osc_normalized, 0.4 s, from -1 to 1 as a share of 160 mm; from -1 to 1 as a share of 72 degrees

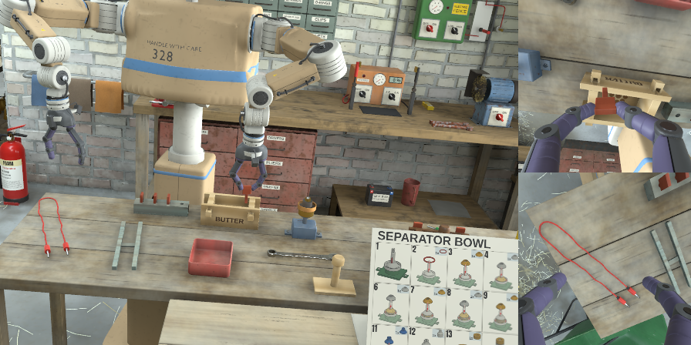R 370 -261 201, 0 10 -100, 29 95 9, 93, tips 0 -55 146, 0 55 146. L 276 261 149, -13 -4 -99, 32 -95 0, 20, tips 0 20 145, 0 -17 146. Base. Camera 1764 449 812, -92 -10 -38, -14 99 9

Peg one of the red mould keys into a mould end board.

[0.002, 0.000, -0.001, 0.000, 0.000, 0.000, -0.48, 0.000, 0.000, 0.000, 0.000, 0.000, 0.000, 0.025, 0.101, -0.130, -0.009, 0.008, -0.132, 0.91, 0.000, 0.000, 0.000, 0.000, 0.000, 0.000, 0.000, 0.000, 0.000]
